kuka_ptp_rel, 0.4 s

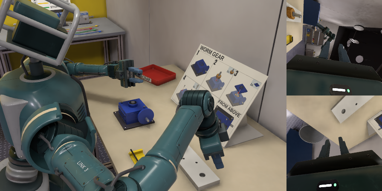R joints 140 78 -124 118 -88 81 -115, 435 -358 157, 39 0 -92, 40 90 18, 28. L joints 38 68 -43 125 -4 30 -1, 392 100 225, 18 -96 22, 5 23 97, 28. Torso joints 314. Base. Camera 28 -831 666, 33 82 -47, 92 -38 -2

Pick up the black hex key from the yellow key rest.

L: PTP_REL {A1 26.01, A2 -12.90, A3 -16.87, A4 -6.29, A5 -30.06, A6 18.05, A7 10.72}
